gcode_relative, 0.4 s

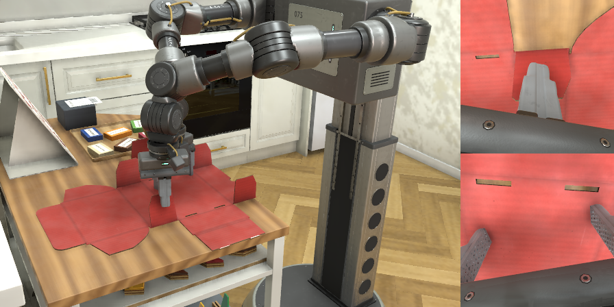R 533 -75 15, 0 0 -100, -97 -25 0, 110. L 649 100 60, 0 0 -100, 94 -33 0, 0. Base. Camera 1123 1067 657, -51 -76 -41, -83 56 1

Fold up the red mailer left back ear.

T2 G91 G1 X-0.4 Y-22.4 Z-25.9 A0.0 B0.0 C0.0 S0.5
